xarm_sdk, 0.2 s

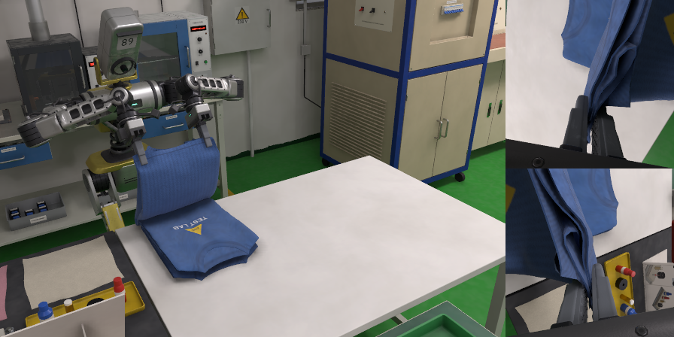R 548 -123 268, 56 -2 -83, 83 -3 56, 7. L 553 99 269, 56 -2 -83, -83 2 -56, 7. Base. Camera 1818 -559 854, -75 50 -43, 56 83 -3
right.set_servo_cartesian([547.9, -123.0, 268.1, 146.0, 0.0, 88.2])
right.set_gripper_position(52)
left.set_servo_cartesian([552.7, 99.2, 268.9, -146.0, -0.2, -91.5])
left.set_gripper_position(51)
base.move(0.0, 0.0, 0.0)

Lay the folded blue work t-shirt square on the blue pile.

right.set_servo_cartesian([560.7, -124.0, 259.4, 148.3, 0.0, 88.2])
right.set_gripper_position(39)
left.set_servo_cartesian([566.0, 98.2, 260.2, -148.3, -0.2, -91.3])
left.set_gripper_position(37)
base.move(-0.1, 0.0, 0.0)
